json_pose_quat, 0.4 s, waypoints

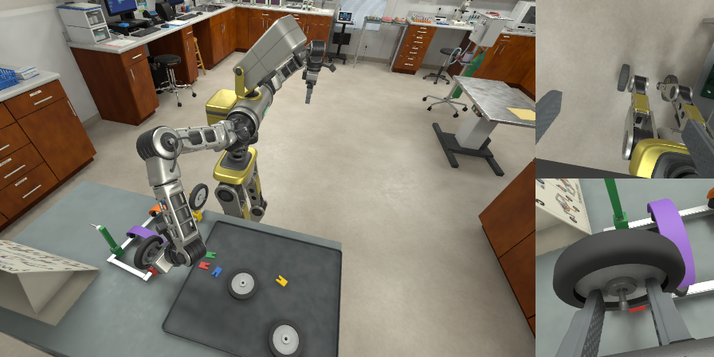R -99 -591 157, -78 13 -62, 16 99 0, 38. L 267 241 388, 0 0 -100, 0 -100 0, 110. Base. Camera 317 -923 883, -14 73 -67, 97 23 5
{"right": {"position": [-0.099, -0.591, 0.157], "rotation": [0.437, -0.073, -0.896, -0.035], "gripper": 0.038}, "left": {"position": [0.267, 0.241, 0.388], "rotation": [0.001, 1.000, 0.001, 0.000], "gripper": 0.110}, "base": [0.000, 0.000, 0.000]}

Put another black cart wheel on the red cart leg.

{"right": {"position": [-0.074, -0.595, 0.171], "rotation": [0.429, -0.089, -0.898, -0.032]}}
